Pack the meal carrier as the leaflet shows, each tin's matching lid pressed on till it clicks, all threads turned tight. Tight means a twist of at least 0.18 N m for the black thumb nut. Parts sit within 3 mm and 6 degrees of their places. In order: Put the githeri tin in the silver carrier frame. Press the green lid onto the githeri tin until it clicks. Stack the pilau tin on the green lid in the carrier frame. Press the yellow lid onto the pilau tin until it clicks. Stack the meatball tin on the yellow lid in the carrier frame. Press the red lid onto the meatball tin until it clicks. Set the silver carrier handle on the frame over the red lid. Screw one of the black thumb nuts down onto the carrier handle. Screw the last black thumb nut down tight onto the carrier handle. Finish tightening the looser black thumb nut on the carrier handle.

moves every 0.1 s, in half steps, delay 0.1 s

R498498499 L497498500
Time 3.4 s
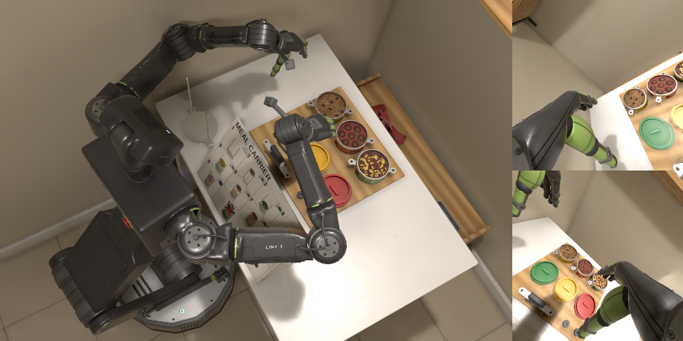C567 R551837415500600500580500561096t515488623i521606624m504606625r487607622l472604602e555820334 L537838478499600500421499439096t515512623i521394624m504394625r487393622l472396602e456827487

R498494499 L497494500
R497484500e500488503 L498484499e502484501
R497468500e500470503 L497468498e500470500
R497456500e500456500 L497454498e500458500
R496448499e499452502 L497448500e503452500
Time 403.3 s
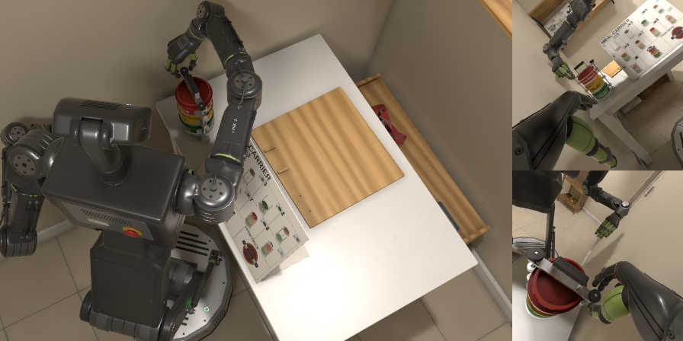C567 R458859483499600500412499453030t515524624i524570625m506570625r490540566l478539560e505802429 L385878428535593513414537466096t515512623i521394624m504394625r487393622l472396602e352860345

hold
hold
Rt500505500i500495500m500495500
Ri500491500
Rt500505500i500496500m500495500
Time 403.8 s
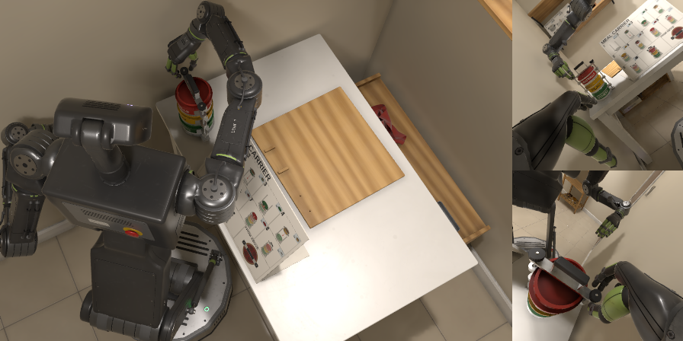C567 R458859483500600500412500453026t515526624i524568625m506567625r490540566l478539560e504802430 L385878427535593513414537466096t515512623i521394624m504394625r487393622l472396602e352860345

Rt500505500i500496500m500495500
Rt501503499i499500500m500498499
Rt501508498i499497499m500496498r500500498l501500498
Rt502513496i499495498m500494497r500500497
Rt501514496i499494498m500493497l501500497
Rt501510497i500496499m500495498r500500497
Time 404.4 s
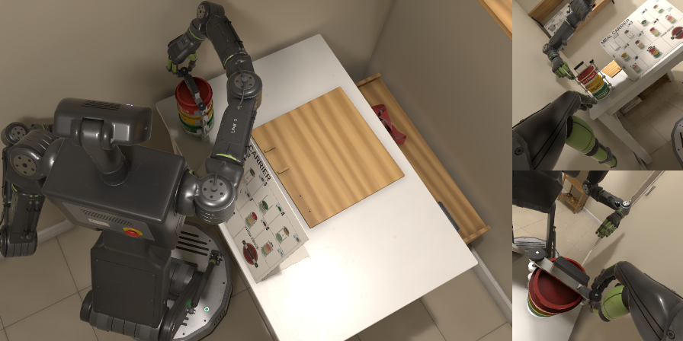C567 R458859483500600500412500453019t515530624i523563625m506564625r490540564l479539558e504802430 L385878428535593513414537466096t515512623i521394624m504394625r487393622l472396602e352860345

Rr500500497l501500497
Rt501509498
Rr500500497l500500498
R500496497500506500500l500500498
R501496498500538500500e555492485
R501496498500572500500r500501497l500501498
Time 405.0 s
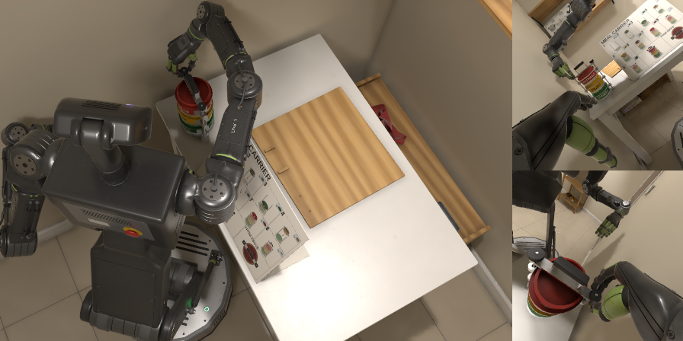C567 R458859483500600500411500455019t514529624i524563625m506564625r490540560l479540554e505802429 L385878428535593513414537466096t515512623i521394624m504394625r487393622l472396602e352860345

R502496497500588500500
R502496497500590500500t501512497i499496499m500494498l500501498e585470463
R501498498502586501500t502513496i499495498m500492497r500501499l500501499 Le502494501
R500498500502582501500t502513496l500501499
R500496500502556501500r499502499
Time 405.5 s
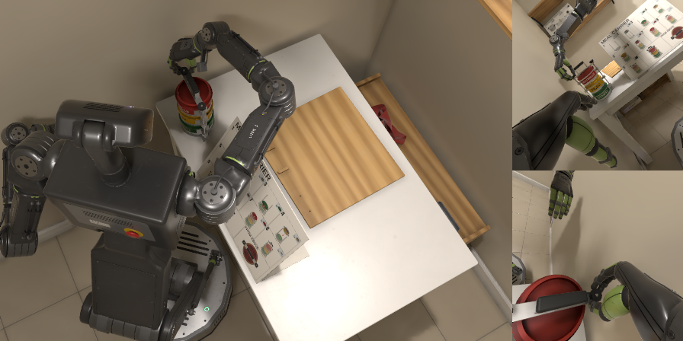C567 R458859483501600500404501527018t514530624i524563625m506565625r490541557l478541552e526795422 L385878427535593513413537466096t515512623i521394624m504394625r487393622l472396602e352861345

R501498498500524503500i499495499
R501496498500506500500t502509498i499497500m499494499
hold
Rm500494498
Rt501509498m500495498
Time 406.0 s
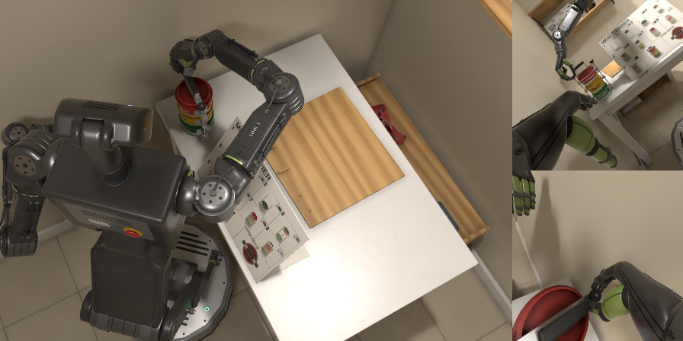C567 R458859483500600500414500550019t515530624i524563625m506564626r490542556l478542551e529789420 L385878428535593513414537466096t515512623i521394624m504394625r487393622l472396602e352860345

Rt500504499i500498499m500498499
Rt500499500i500501500m500501500
Rt500497500i500503500m500503500
Rt500496500i500505500m500505500
Rt500495500i500506500m500506500r500498502l500499502
Rm500503500r500498506l500499503
Rt500498500r500500505l501497504
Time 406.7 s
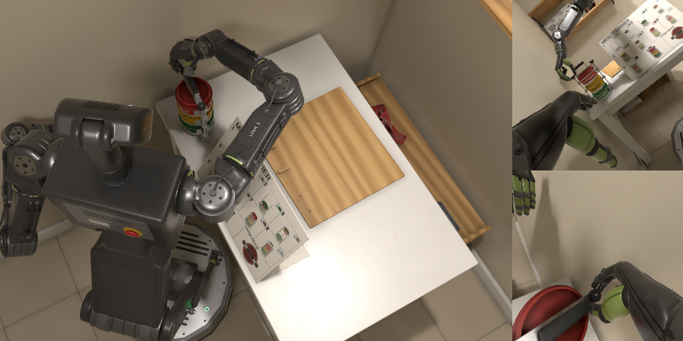C567 R458859483500600500414500550028t515525624i524568625m506569626r490542556l478541551e529789420 L385878428535593513414537466096t515512623i521394624m504394625r487393622l472396602e352860345

Rr500500503l501499505
R501498498500474500500r500500502
R502498497500436500500r500500502l500500503
R502498497502416501500r500500503
R501498498502410501500l500500502
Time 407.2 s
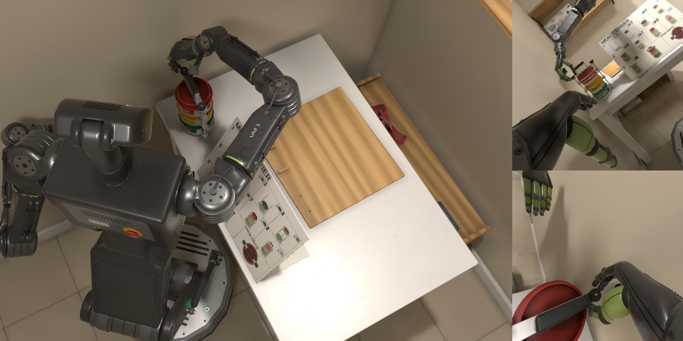C567 R458859483501600500405501531032t515523624i524570625m506570626r490541562l479539558e527795421 L385878427535593513414537466096t515512623i521394624m504394625r487393622l472396602e352860345

R501498498502408501500r500500502
R500498497500408500500
R498498496500434500500r500499501
Rr500499501
R504498498501494498500
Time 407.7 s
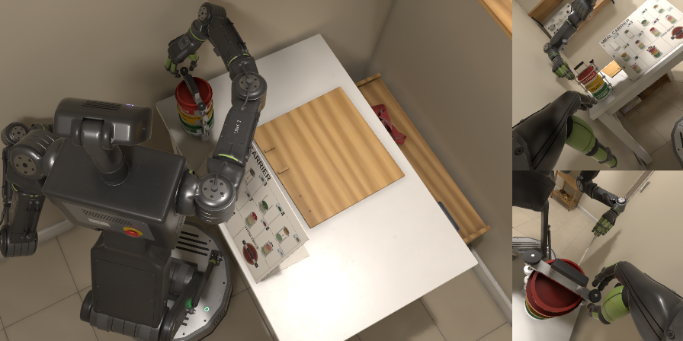C567 R458859483499600500410499456032t515523624i524570625m506570626r490541565l478539559e506803429 L385878428535593513414537466096t515512623i521394624m504394625r487393622l472396602e352860345

hold
hold
Rt500503500i500498500m500497500
Rt500512500i500488500m500487500
Rt500512500
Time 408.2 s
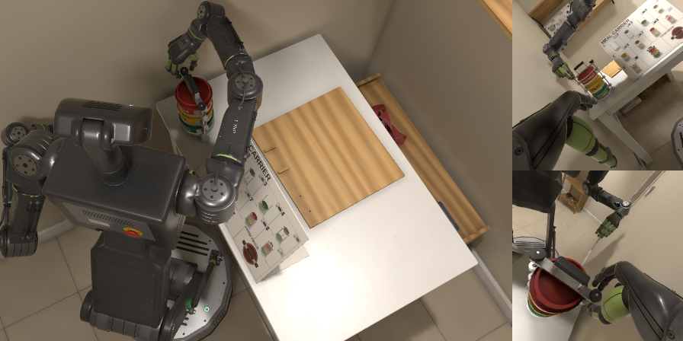C567 R458859483500600500412500453031t515524624i524570625m506570626r490540566l478539559e505803429 L385878427535593513414537466096t515512623i521394624m504394625r487393622l472396602e352860345

Rt500503500i499498500m500498499
Rt502514495i499498498m500494496r500500499l501500499
Rt503527489i498492496m499488493r500500497l501500497
Rt504534484i498485494m499483491
R500496497t503524491i498490497m499487494r500500497
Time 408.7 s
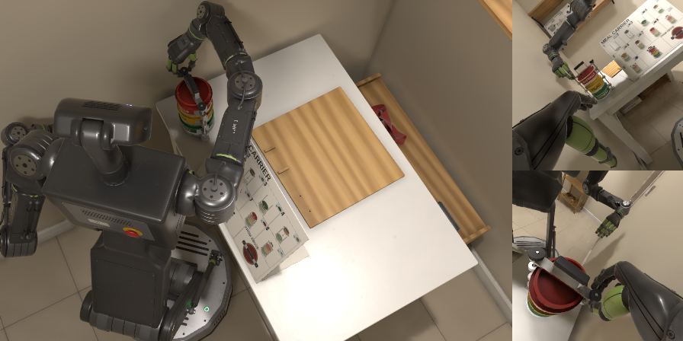C567 R459859483500600500411500454018t515531624i524563625m506565626r490540565l479539558e504803430 L385878428535593513414537466096t515512623i521394624m504394625r487393622l472396602e352860345

Rt502522491r500500497l501500498
Rl501501498
Rt502523491r500500497l500500498
Rr500501497l500500498
hold
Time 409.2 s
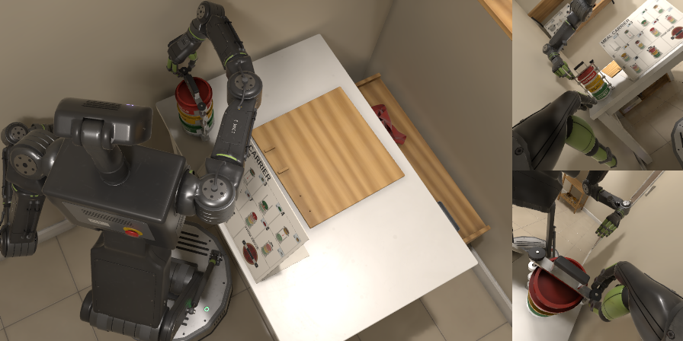C567 R458859483500600500412500453017t515531624i523563625m505564625r490540560l479540555e504803430 L385878427535593513414537467096t515512623i521394624m504394625r487393622l472396602e352860345

Rr500501497l500501498
hold
R500496497500502500500
R500496497500526500500r500501499l500501499e537490492
R500496497500562500500t502526490i498488496m500486494l500501499
R501494496500564500500t502530487i498486495m500484493r500502499
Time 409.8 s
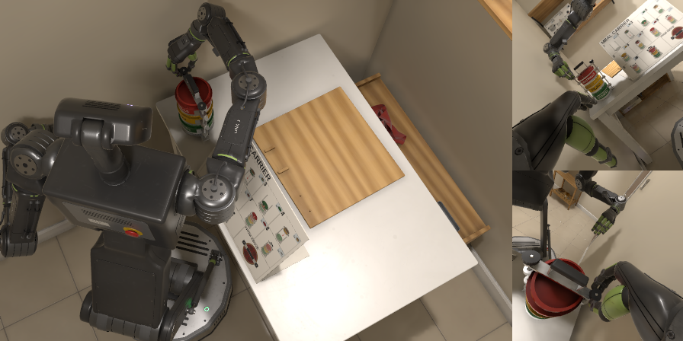C567 R458859483500600500406500466017t515531624i523563625m505564625r490541557l478541552e507802429 L385878428535593513414537466096t515512623i521394624m504394625r487393622l472396602e352860345

R502494497500534503500t501523491i499490496m500488494
R501496498499510502500t502526490i499488496m500486494l500500499
R500496497500502500500t503525490i498490496
R500494497t502523491i498491497m500487494
hold
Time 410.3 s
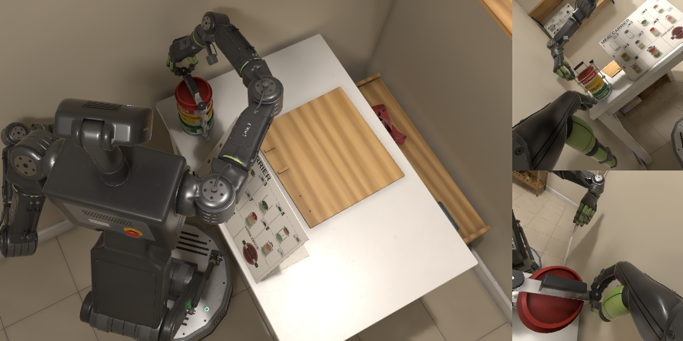C567 R458859483500600500401500489017t514531624i524562625m506564625r490543556l478542551e518801425 L385878428535593513414537466096t515512623i521394624m504394625r487393622l472396602e352861345

R501496498500518500500
R501496498500554500500
R500494497500558500500
R500494497502532501500
hold
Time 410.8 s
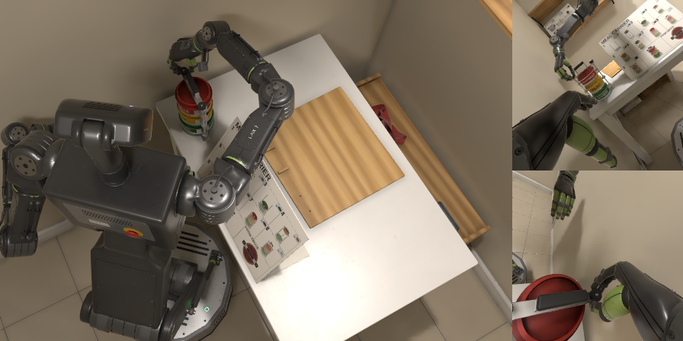C567 R458859483500600500402500519017t513531624i524563625m506564625r490543556l478542551e525799422 L385878427535593513413537467096t515512623i521394624m504394625r487393622l472396602e352861345

hold
R500496500500536500500e516470492 Le500498500
R498496499500566500500t504527489i498489496m500485493e521434488
R500496497500550500500t505530487i498487495m499484493
Rt504523491i498491497m499487495
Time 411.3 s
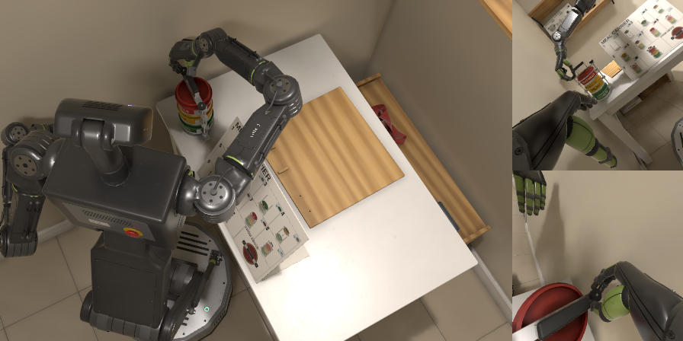C567 R458859483500600500412500547017t514531624i524562624m506564625r490543556l478542551e528792420 L385878427535593513414537467096t515512623i521394624m504394625r487393622l472396602e352860345

hold
Rt504525490i498490497m500487494
Rt502521493i499492498m500489496
Rt500507498i500497499m500496499
R500496500t500499500i500501500m500501500
Rt500497500i500503500m500503500
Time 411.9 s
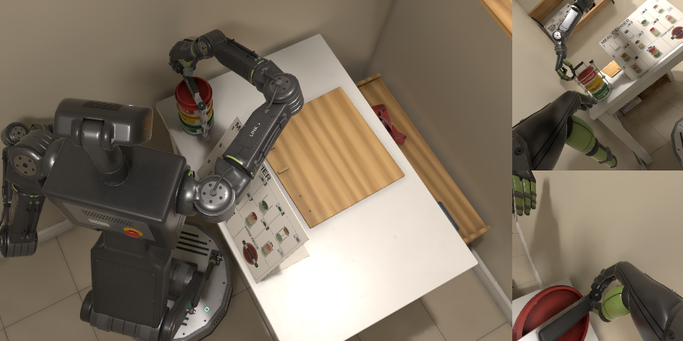C567 R458859483500600500413500550018t514530624i524563625m505564625r490543556l478542551e529790420 L385878427535593513413537467096t515512623i521394624m504394625r487393622l472396602e352860345

Rt500496500i500505500m500505500
hold
Ri500501500
Rt500498500i500501500r500500503l501499503
Ri500501500m501501499r500499504l500499503
